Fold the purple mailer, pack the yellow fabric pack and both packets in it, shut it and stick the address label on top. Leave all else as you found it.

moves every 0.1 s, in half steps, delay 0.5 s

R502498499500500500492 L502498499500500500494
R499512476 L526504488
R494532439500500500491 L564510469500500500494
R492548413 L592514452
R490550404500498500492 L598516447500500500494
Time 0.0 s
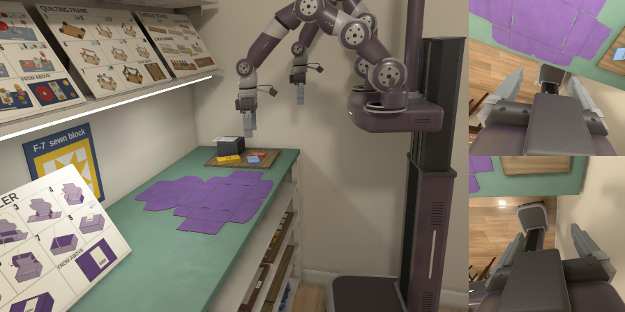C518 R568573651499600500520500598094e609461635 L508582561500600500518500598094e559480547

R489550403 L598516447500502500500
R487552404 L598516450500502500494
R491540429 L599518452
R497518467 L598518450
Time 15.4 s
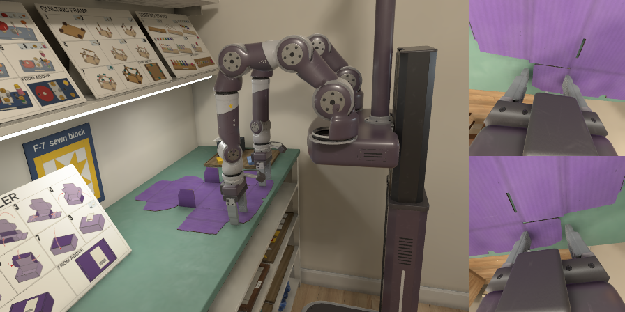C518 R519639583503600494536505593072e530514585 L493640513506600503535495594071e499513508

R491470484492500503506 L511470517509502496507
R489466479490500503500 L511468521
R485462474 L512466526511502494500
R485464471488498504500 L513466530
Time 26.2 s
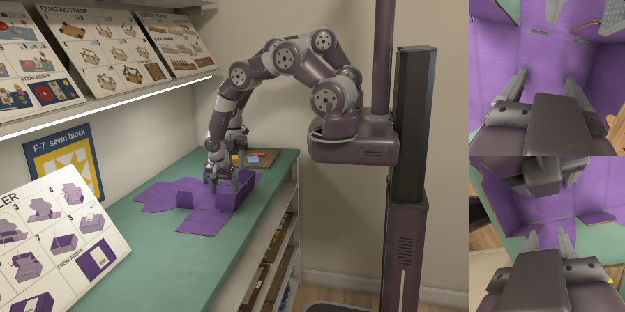C518 R490623582496599486407501536025e536512584 L480639563509596525594500465080e506526527

hold
L503508498500500500494
L506482495
L510452493500500503493
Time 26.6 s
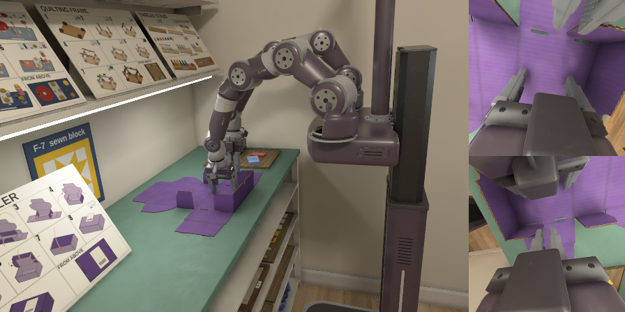C518 R489625582496599487407501536016e535514584 L480639563509596525594500465080e506526526

L510426490
L517422487500500500494
L526430485
L537442479500502500494
L553464474
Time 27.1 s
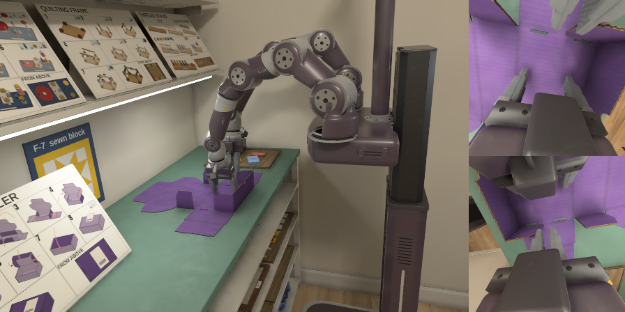C518 R488625582496599487407501536016e535514584 L480637562509597524594500465068e507521526

R504502499e500504497 L565486470499500498494e527466489
L571502468499500498500
L565512470
L541532481
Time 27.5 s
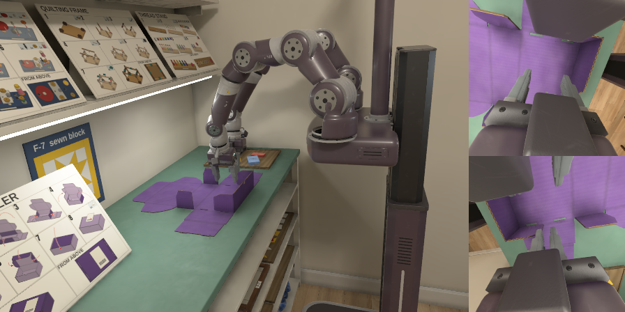C518 R488625582495599487407500536016e535514584 L484622559508597525594501465056e513508522

L514550495
L498562501
R504504499500500500500 L496558501
L500536500
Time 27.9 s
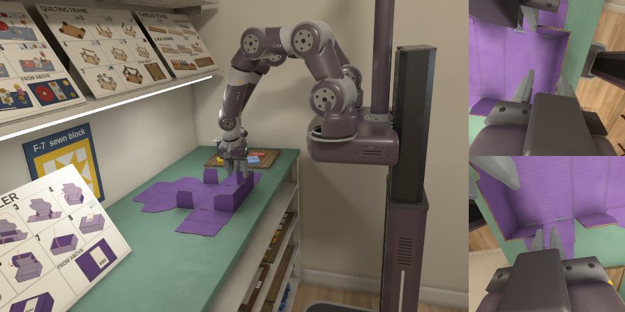C518 R488625582496599487407501536016e535514584 L495619554508597524594501465050e518503520

hold
hold
L500498500500500500460
L500498500500500500460
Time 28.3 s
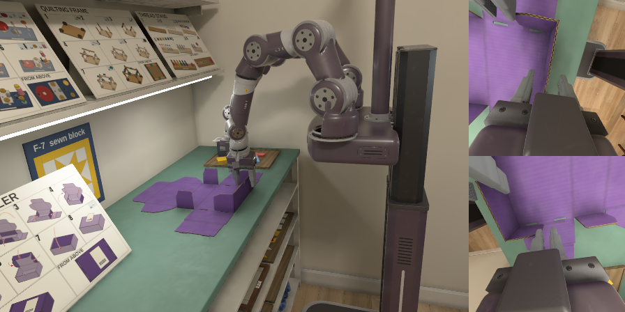C518 R488625582495599487407500536016e535514584 L500631552509597524594500465050e517513521

L500498500500500500460
L500498500
R506498498
R506480498
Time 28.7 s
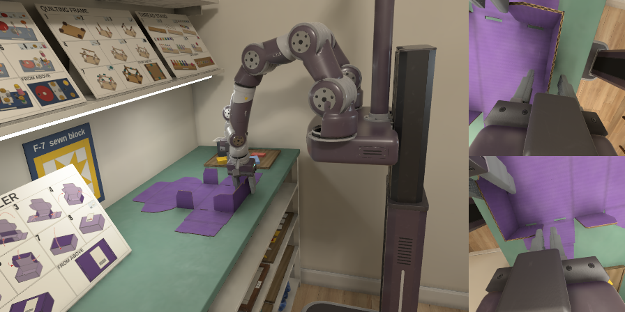C518 R488625582495599487407500536016e535514584 L500634552509597524594500465050e517514521

R500462500500500500527 L500498500
R471468512501500504500
R443488524501500504534 L502500499
R427502530504500505500
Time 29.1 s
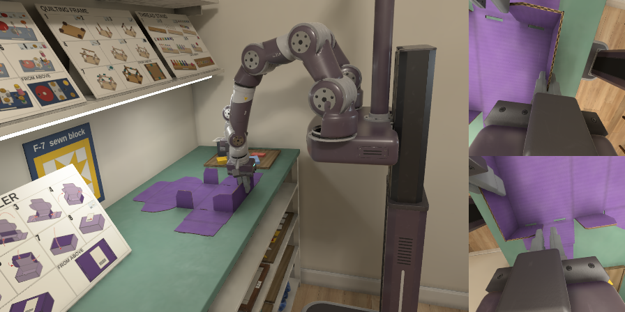C518 R488625582495599487407500536016e535514584 L499634552509597524594500465007e517514521

R424504533504500505526
R426502532503500508500
R431504528502500509500
R456522518
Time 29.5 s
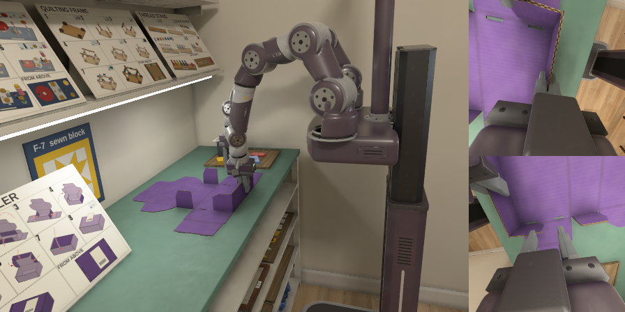C518 R486620583494599487407499537043e536511584 L499633552508597524594501465007e517514521

R485544507
R500552500
R502544499
R502526499
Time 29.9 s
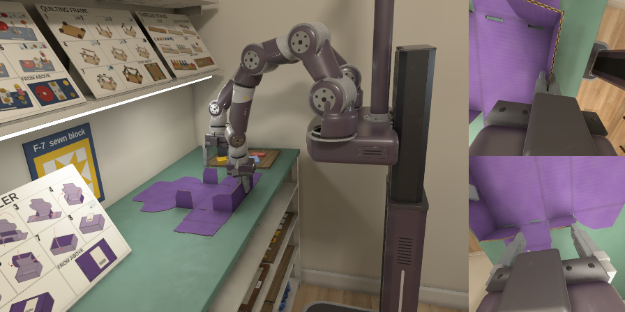C518 R469620590490599489407495536094e528522588 L499634552508597524594501465007e517514521

hold
hold
hold
R509502496
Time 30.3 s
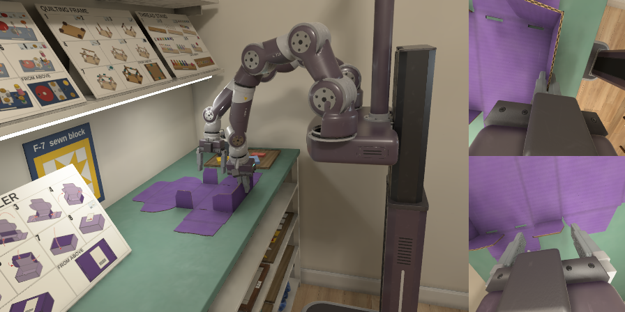C518 R465629592489599489407494536094e525530589 L499634552508597524594501465007e517514521

R517502492
R523492490
R523478490
R527472487
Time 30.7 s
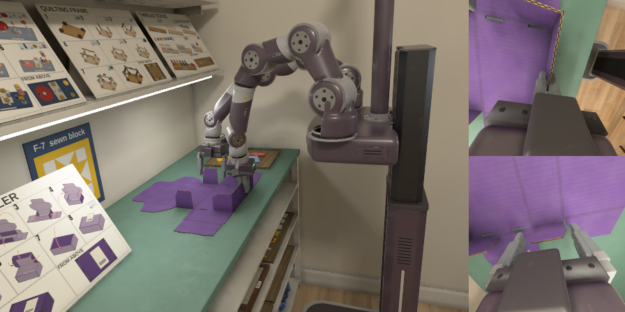C518 R465631592489599489407493536094e525531589 L499634552508597524594501465007e517514521

R532472486
R536472485
R538474484
R538478484499498496500
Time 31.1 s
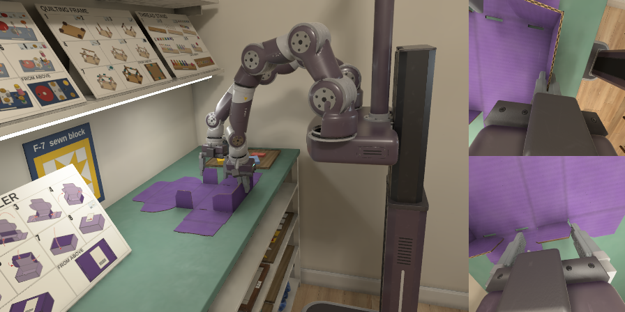C518 R468631591488599490407493536094e527527588 L499634552509597524593500464007e517514521

R542486483498498491491
R544490482497500490500
R547498479496500488481
R548508481496500488500
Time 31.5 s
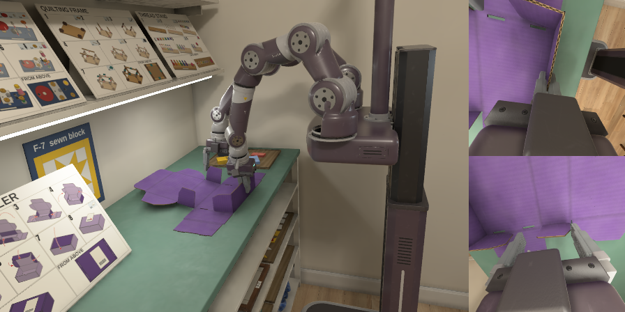C518 R473624588487599490407491537094e531518586 L500634552510597524593499463007e516514521

R548518481496500488485
R542526483495500486500
R535534486495500486480
R527538489
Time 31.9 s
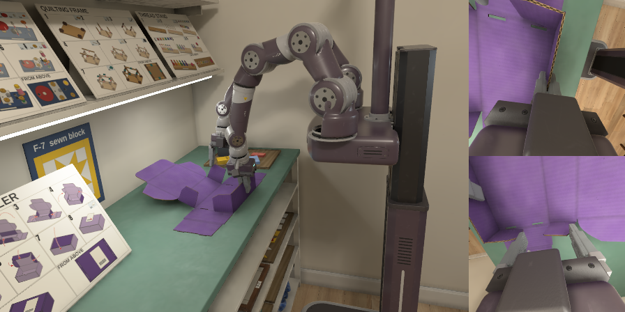C518 R478620586487599490407492536087e534514585 L500634552510597524593499463007e516514521

R515536493497500492477
R508534497496500495500
R502520499
hold
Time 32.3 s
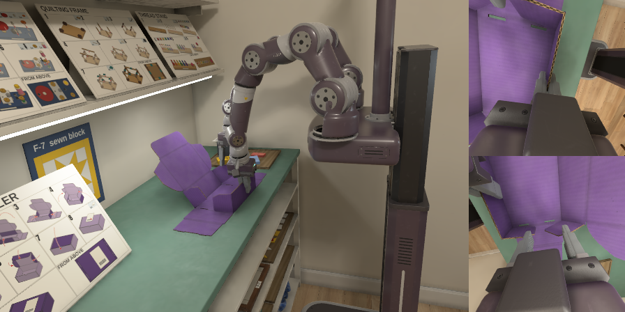C518 R487620582491599489407496536045e536511583 L500634552509597524593500463007e516515521

hold
L502498499500498500523
hold
L500498500
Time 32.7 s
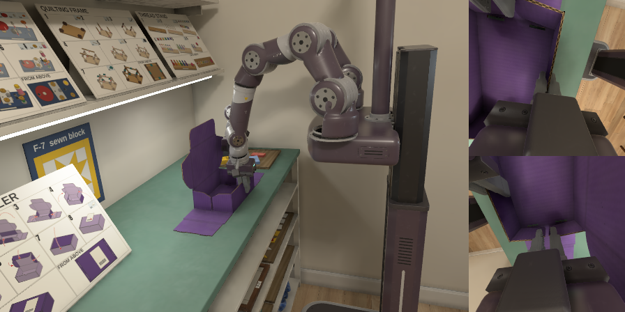C518 R490624581494599488407499536016e536513583 L499634552509597524593500464007e516514521

hold
L500498500
L500488500
L500474500
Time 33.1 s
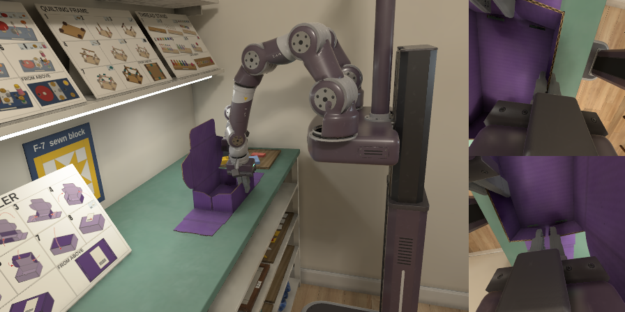C518 R490624581494599487407499536015e535513583 L499634552509597524593500464019e516514521

L498454494
L496438485500498500500
L490432477495478496500
L484438469488456491504
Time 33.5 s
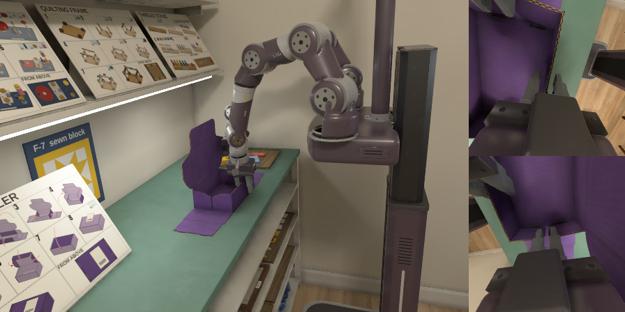C518 R490624581494599487407499536015e535513583 L499633552509597524594500465030e517514521

L474454457483432488500
L466472446480416487500
L461490439480408487500
L460500438480406490504
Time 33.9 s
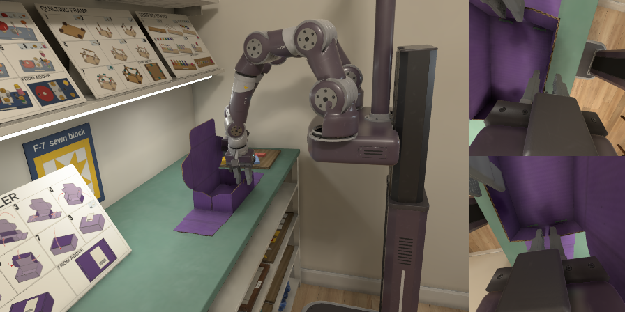C518 R490624581494599488407499536015e535513583 L498621549508597524596500471030e519503518

L457508440481406495500
L453512445480406497500
L446516459482408499500
L439522473486414501500
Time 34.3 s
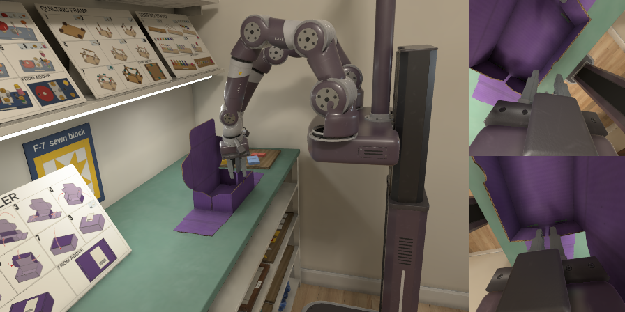C518 R490624581494599487407499536015e535513583 L492614539505599516596491526034e515495515

L436528491491446502500
L439534509494478502503
L461548512
L486564508
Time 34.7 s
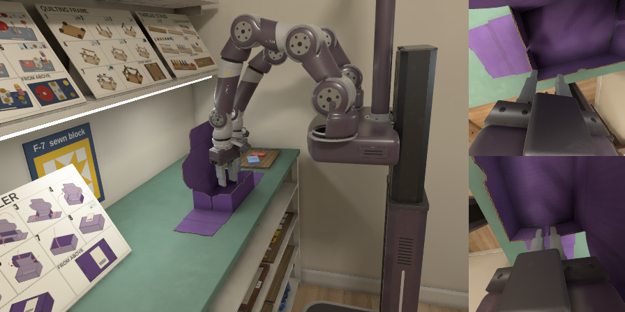C518 R490624581494599488407499536015e535513583 L482616528501600505559495581038e508496513

L500574503
L502572503501500502460
L503546500
hold
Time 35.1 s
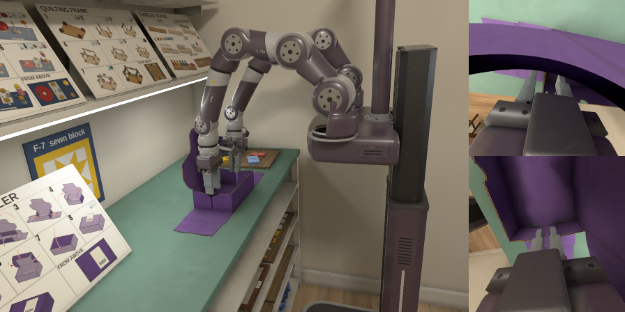C518 R490624581494599488407499536015e536513583 L470624529500600500537500593041e501505515

L501502502
hold
hold
hold
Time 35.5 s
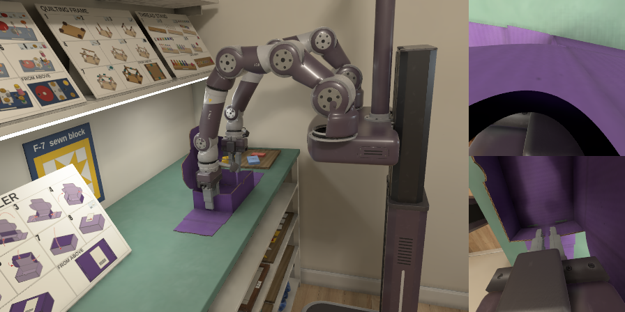C518 R490624581494599488407499536015e536513583 L470637529500600500537500593008e497516517

R506490505
R513466513499500498503
R512444529497506500500
R514436542494516499505 L503502498503500500500
R525452562488538497500 L503500498508500497500
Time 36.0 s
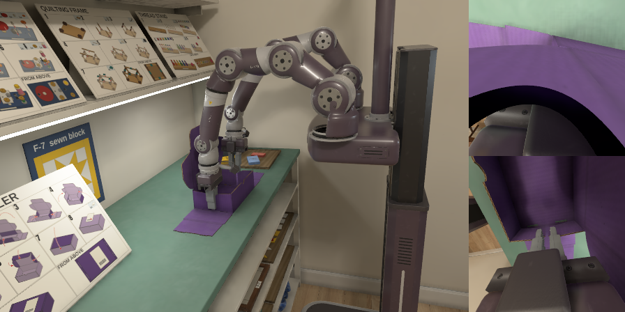C518 R489624581494599488407499536015e535513583 L470637529500600500537500593006e497516517

R536470576482558493506 L505500496512502496500
R544478580483570491500 L505500496515500493500
R546478576486572488507 L505500496518500494500
R547472568488572484500 L503500498520500493500
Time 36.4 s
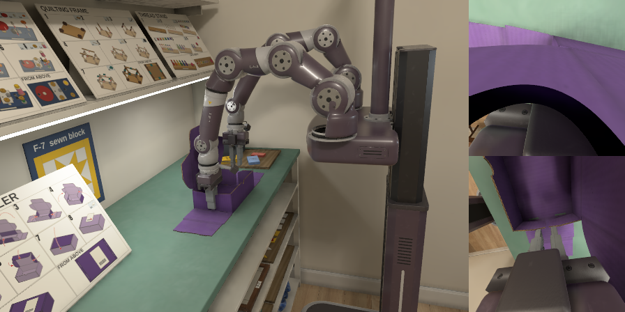C518 R492615586494599486409500541023e540506586 L470637529500600501537499593006e497516517

R546464560489572483506 L502500496522500493500
R546460553491572482500 L499500496524500492500
R544462544491570482505 L499500496524500492500
R541470534492568483500 L500498497524500492500
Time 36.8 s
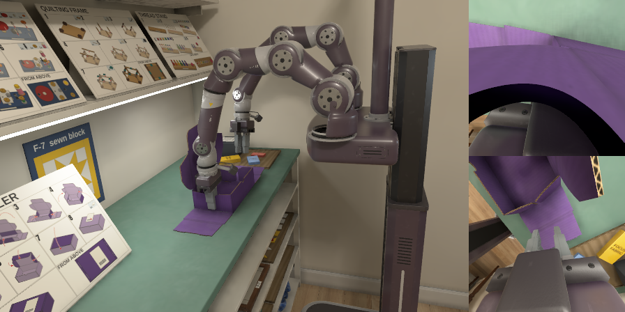C518 R499610600491597478432510572036e545502595 L470637529503600509537491592006e496516514

R540482522494564482505 L500498497522500493500
R533496507491560482500 L500500497521500494500
R526510498491554484500 L500500497516500495500
R520524500496534491500 L500500497512500496500
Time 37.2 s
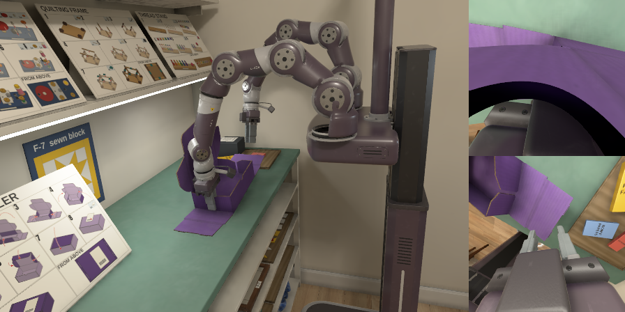C518 R509602613489596475484524596047e554495603 L470637528510596525536473589006e494519505

R514528502502512496500 L500500497509500498500
R508518501
R503506500502500499500
R503500500 L503498500
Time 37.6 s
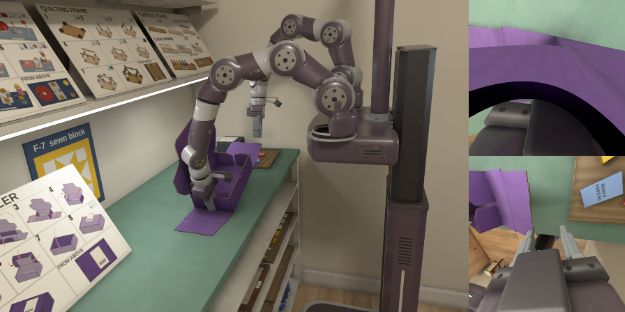C518 R516601616489596473529529591052e558492605 L470637528514591538534459585006e493522500

hold
hold
hold
R493502478491500504500
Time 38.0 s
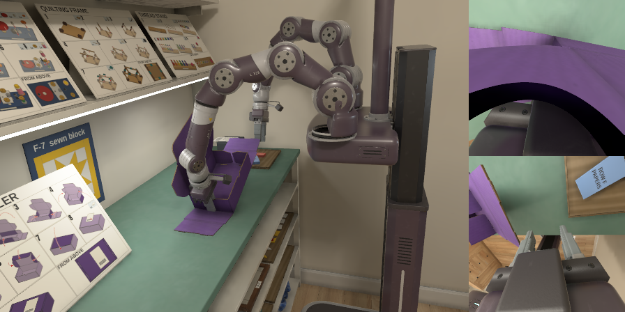C518 R518605616490596474535528590052e557494606 L470637527515590541534456583006e492523498

R483504458479500509500
R481490449471500512500
R482472451470500513500
R480468445468500514500
R478476439467500513500
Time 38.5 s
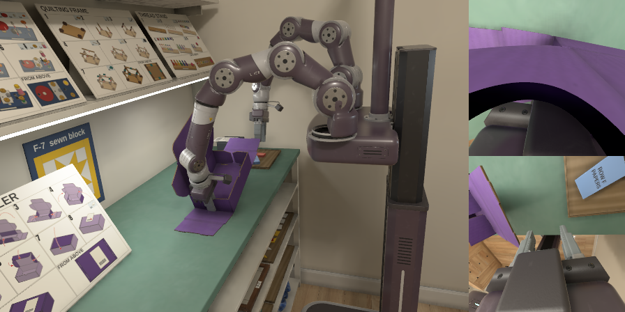C518 R517605616490596474535528589052e557494606 L470637527515590541534456583006e492523499

R477496434469500512500
R476514433473500511500
R476528433479500509500
R479532436486500505500
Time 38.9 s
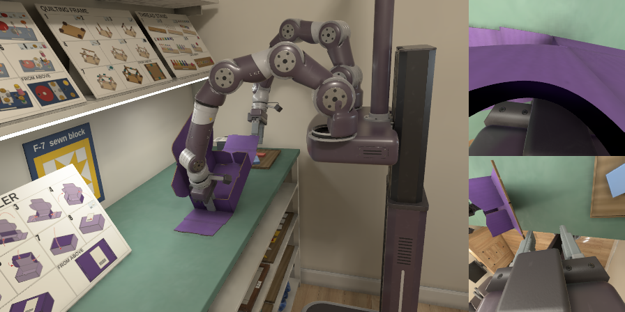C518 R513603606482588456532547582052e556496607 L470637527515590541534456583006e492523499

R481526442
R484516449498500501500
R489502466498500501500 L504504502499500498500
R497494482 L505504504491500502500
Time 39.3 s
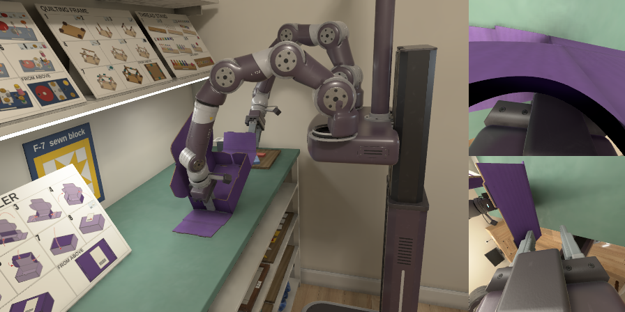C518 R508603591475575438527567569052e552502607 L470636527514590540534457584007e492523499

R500498493498500501500 L506504508484500505500
R500510497 L507504510478500507500
R498524494 L510504510472500509500
R495534486502500499500 L510506510467500510500
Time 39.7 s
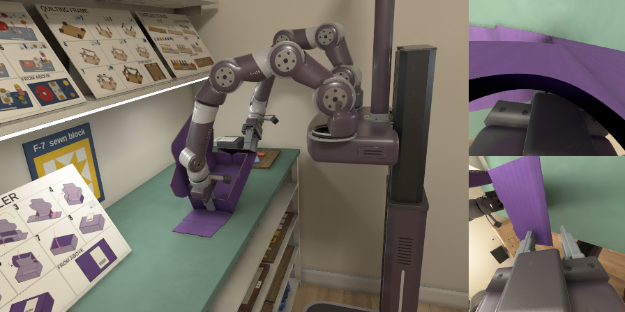C518 R504607582474572436526569568052e549505603 L469636527515590541534457583007e492523498

R493544478504500499500 L510506510466500511500
R491548472506498498500 L509508511466500511500
R491548474512498496500 L507508510472500509500
R492540476518500494500 L505506506479500509500
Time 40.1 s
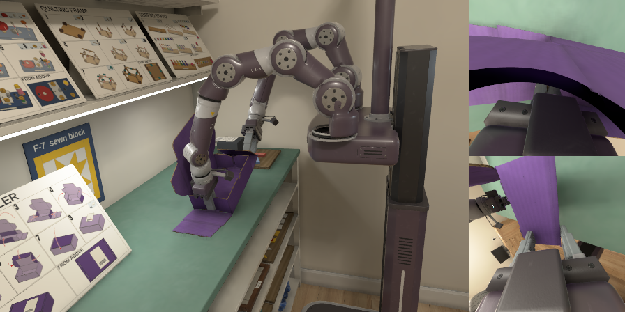C518 R504609581474572436526569567054e548507603 L470636528509596528536471589007e494519504

R495524484515500496500
hold
hold
hold
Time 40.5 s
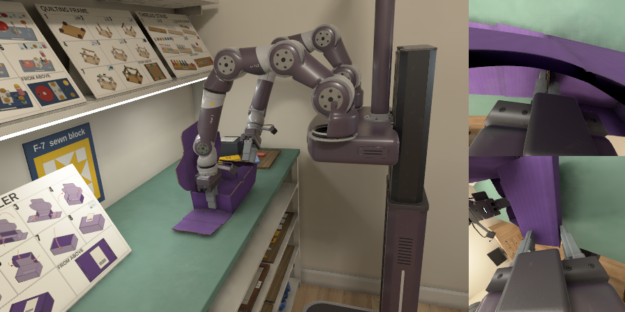C518 R502617577476575438527566570053e545512601 L471637530503600508537492593007e496516513

hold
hold
R501512484523504490500
R501524474546506478500
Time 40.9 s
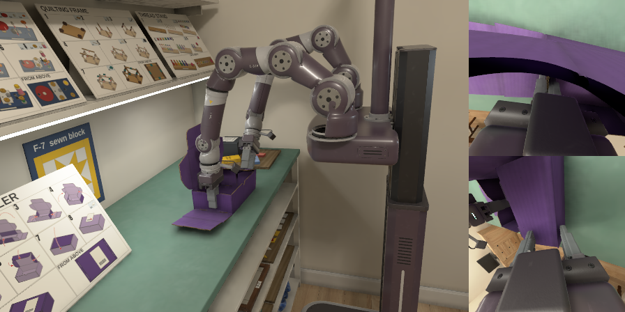C518 R501622575478580444528560575053e542513596 L471637530500600501537500593007e497516518

R503532478559504472500
R506536491562500475500 L502502499500500500500
R507544500553500480500
R508548504539500485493
R506540508526500491500
R506532508518500494491
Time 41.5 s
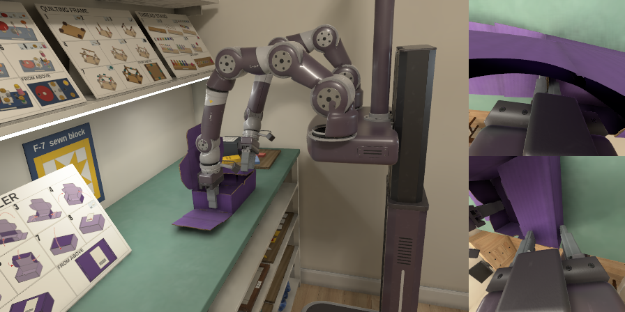C518 R501625572485591462536540584052e537509586 L471637530500600501537500593007e497516518

R506524508515500496500
R506518508510498497493
R504508509
R509508511502500499490
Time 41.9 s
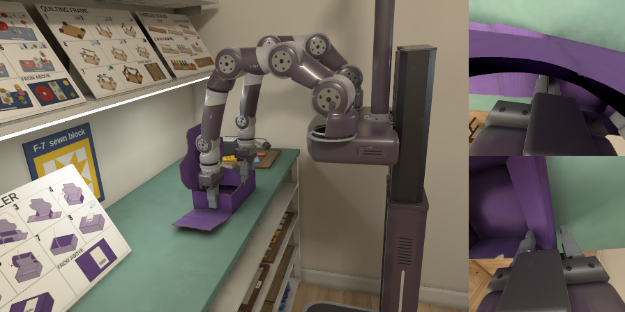C518 R502633572498600494539506592046e526511575 L471637530500600501537500593007e497515518

R510508513497500500500 L501504502
R507508510499500498490
R507508510502500499490
hold
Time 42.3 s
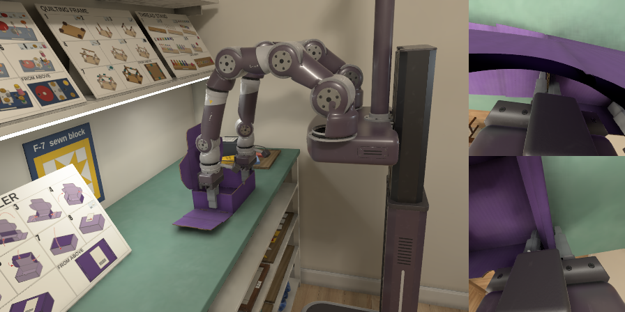C518 R502637573500600502539498592033e524514573 L471637530500600500537500593007e497516518

R505508504503500498493
R505508504503500498490
R505508504503500498491
R504508502503500498492
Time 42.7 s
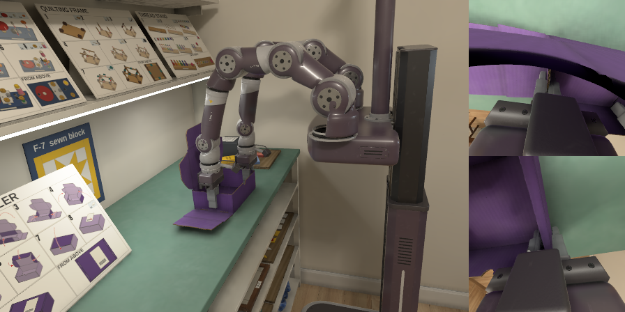C518 R502637574499600499539502592021e524513575 L471637530500600500537500593007e497516518

R504508502503500498492
R504508502503500498492
hold
hold
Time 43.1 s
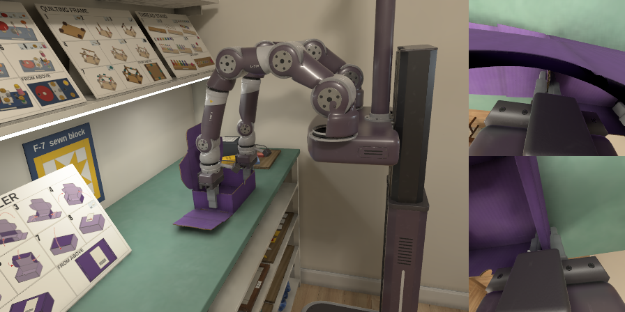C518 R503637574499600499539502592016e524513575 L471637530500600500537500593007e497516518

L500500500
hold
R503506500502500499493
R503506500502500499493
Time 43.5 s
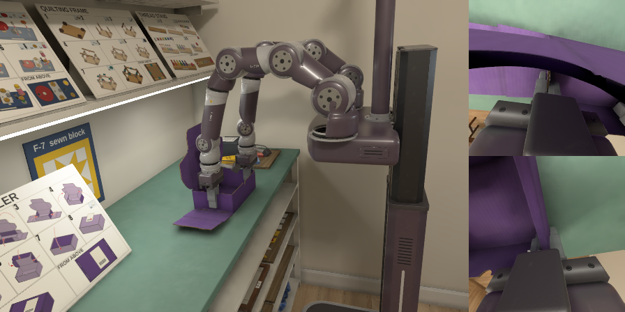C518 R503637574499600499539501592015e524514575 L471637530500600500537500593007e497516518

R503506500502500499493
hold
hold
hold
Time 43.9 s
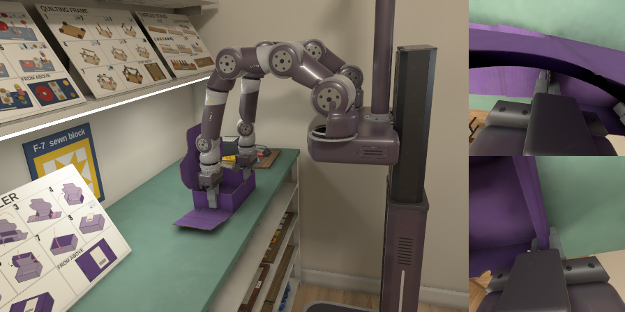C518 R503637574499600500539501592014e524513575 L471637530500600500537500593007e497516518

L500498500500500500523
hold
hold
L503492500
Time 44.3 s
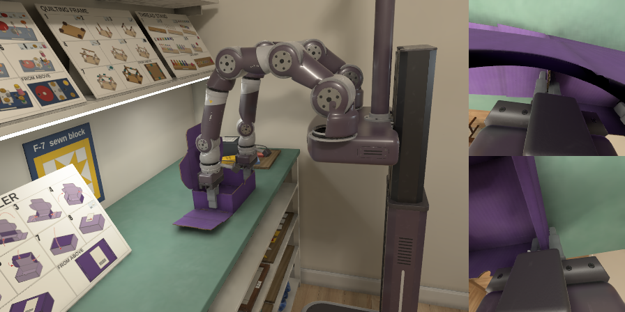C518 R503637575500600500539500592013e524513575 L471637530500600500537500593007e497516518

L501480502
L501454502
L501424502
L505408516
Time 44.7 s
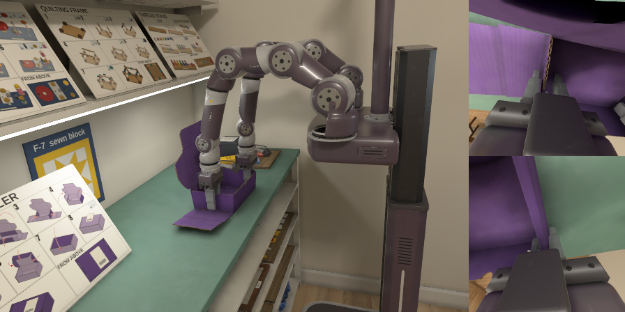C518 R503637575500600500539500592013e524513575 L471637530500600500537500593030e497515518

L512410539500500500494
L518432567511500494500
L524460590527502487489
L528482602544502479500
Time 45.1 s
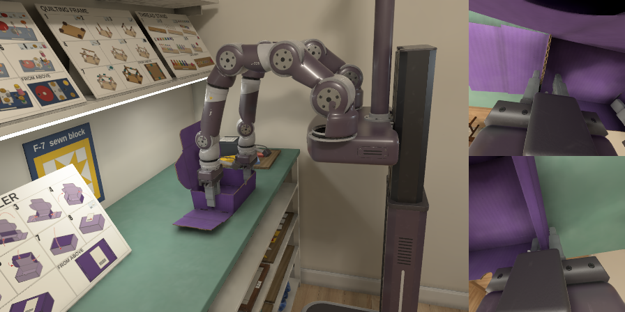C518 R503637574500600500539500592013e524513575 L471630530499600500537500593030e500508517

L529494607555502476493
L526502603559502478500
L525506599559500478497
L523510593556500477500
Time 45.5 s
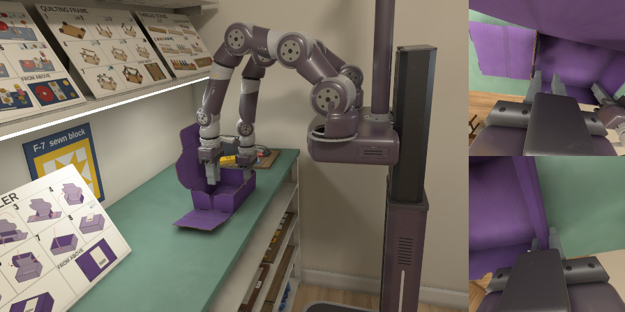C518 R503637574500600500539500592013e524514575 L474614540501600506537494593017e506498519

L520514585553500480495
L518514577545500483500
L518514569534500489500
L515510549521500494500
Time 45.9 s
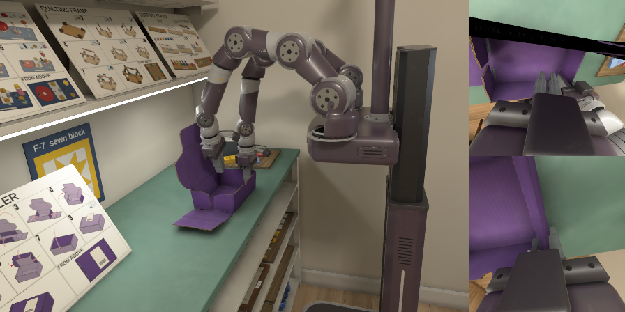C518 R503637574500600500539500592013e524513575 L479614561517590540534457583002e503506519

L510504523
hold
hold
L500502500
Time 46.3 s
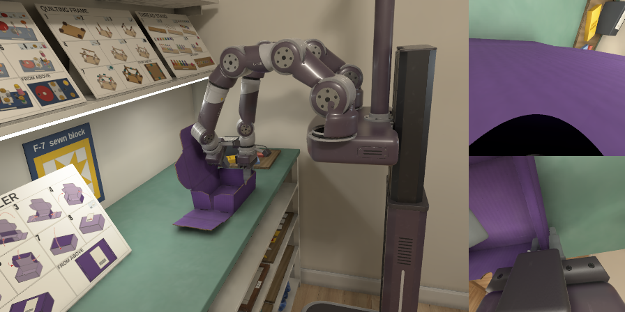C518 R503637574500600500539500592013e524513575 L483617578528570566526428565000e500520522

L503510500
L504520499
L504520499
L503518498
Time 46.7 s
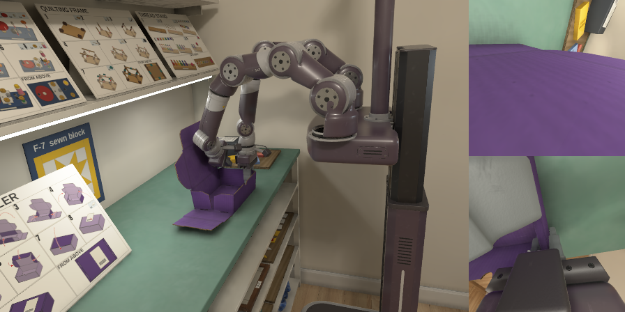C518 R503637574500600500539500592013e524513575 L485618583529565570525424560000e500522523

L504522499
L503524500
L503526500
L504528502
